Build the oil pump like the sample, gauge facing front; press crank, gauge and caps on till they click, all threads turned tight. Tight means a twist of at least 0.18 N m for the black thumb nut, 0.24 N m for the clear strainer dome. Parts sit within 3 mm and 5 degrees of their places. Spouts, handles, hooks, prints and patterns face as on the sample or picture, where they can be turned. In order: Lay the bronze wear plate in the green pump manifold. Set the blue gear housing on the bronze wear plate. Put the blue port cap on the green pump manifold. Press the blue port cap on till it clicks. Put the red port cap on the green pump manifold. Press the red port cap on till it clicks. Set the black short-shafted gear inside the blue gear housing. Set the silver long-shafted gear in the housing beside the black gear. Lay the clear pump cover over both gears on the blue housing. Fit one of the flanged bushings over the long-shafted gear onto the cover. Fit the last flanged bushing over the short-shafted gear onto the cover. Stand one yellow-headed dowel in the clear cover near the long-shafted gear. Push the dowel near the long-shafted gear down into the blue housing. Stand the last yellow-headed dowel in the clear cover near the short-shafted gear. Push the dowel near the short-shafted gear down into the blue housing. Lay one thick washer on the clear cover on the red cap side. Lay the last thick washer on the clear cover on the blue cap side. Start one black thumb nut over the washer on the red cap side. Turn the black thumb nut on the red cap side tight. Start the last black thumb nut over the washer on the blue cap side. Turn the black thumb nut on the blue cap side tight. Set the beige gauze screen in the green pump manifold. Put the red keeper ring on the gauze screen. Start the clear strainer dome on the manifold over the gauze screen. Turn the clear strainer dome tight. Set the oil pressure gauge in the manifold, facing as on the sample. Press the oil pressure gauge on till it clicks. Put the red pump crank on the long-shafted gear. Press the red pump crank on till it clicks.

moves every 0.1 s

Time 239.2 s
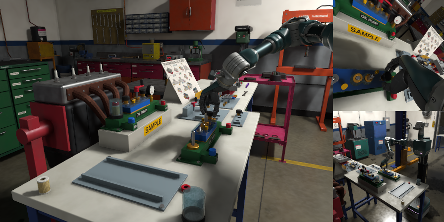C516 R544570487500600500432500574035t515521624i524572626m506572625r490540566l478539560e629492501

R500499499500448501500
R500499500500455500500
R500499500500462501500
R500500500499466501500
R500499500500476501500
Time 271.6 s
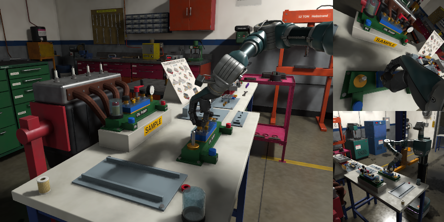C516 R530569456499600500444500583021t516528624i524564625m506565625r490543556l478542551e598495493

R501501499500521499500
R501501499500536499500
R501501499500548499500
R502501499500555499500
R502501498501556499500
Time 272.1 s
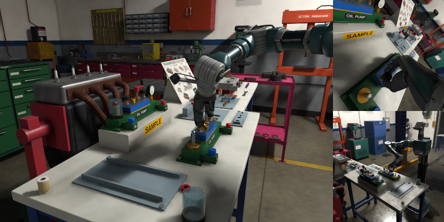C516 R530569456500600499515501599021t516528625i524564625m506565625r490543556l478542551e586500486

R502501498501556499500
R502501498501556499500
R502501498500557500500
R502501498500557500500
R502500498500556500500
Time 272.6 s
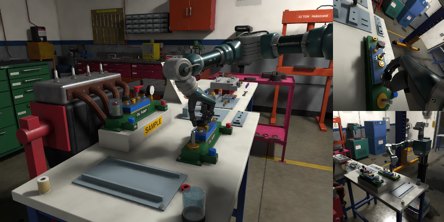C516 R530569457499600500591501541021t516528625i524564625m506565625r490543556l478542551e578506480

R502501497500556499500t498517495
R502501497500556499500e500470502
R502501497500556500500
R501500497501558500500
R501501497499557500500t498515496i499497499m500491496
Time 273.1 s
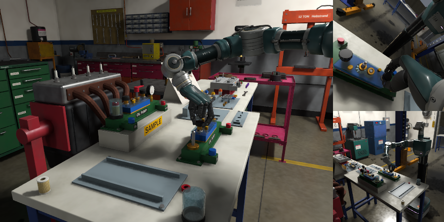C516 R531569457500600501584500445021t516528625i524563625m506564625r490543556l478542551e582500483

R500501497499556500500t499517495i499496499e529493521
R500500497500556500500t499518495m499490496
R500500497500556500500m499490496
R500500497500556500500
R499500498500556501500
